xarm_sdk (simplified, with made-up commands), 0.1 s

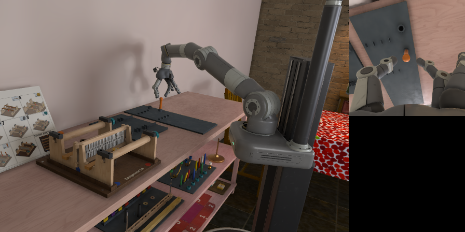R 534 -616 125, 7 -6 -100, -67 -74 0, 50, tips 0 -38 176, 30 124 157, 0 36 178, -30 124 157. Base. Camera 374 1137 543, 4 -95 -30, -99 -7 9
arm.set_servo_cartesian([533.8, -616.3, 125.1, -179.8, -5.0, -41.9])
arm.set_gripper_position(279)
arm.move_thumb(0.0, -37.7, 176.1)
arm.move_index(30.3, 124.0, 157.3)
arm.move_middle(0.0, 35.6, 177.9)
arm.move_ring(-30.3, 124.4, 157.2)
base.move(0.0, 0.0, 0.0)

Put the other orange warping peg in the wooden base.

arm.set_servo_cartesian([534.9, -616.5, 118.9, -179.9, -5.0, -41.9])
arm.set_gripper_position(242)
arm.move_thumb(0.0, -32.7, 176.1)
arm.move_index(30.3, 124.3, 157.0)
arm.move_middle(0.0, 30.6, 177.9)
arm.move_ring(-30.3, 124.3, 157.3)
